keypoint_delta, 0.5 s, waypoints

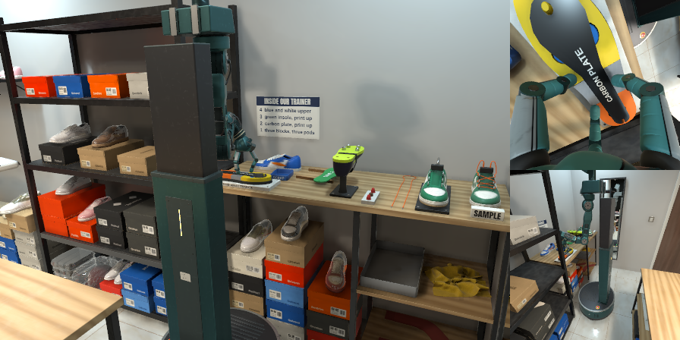R -76 495 1771, -5 100 -8, -100 -5 -6, 62, tips 0 -41 152, 32 19 153, -35 20 152. Base. Camera 559, -1 27 96, 100 3 0

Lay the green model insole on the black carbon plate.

R500488500495499500504500500t500502500i500500500m503499500
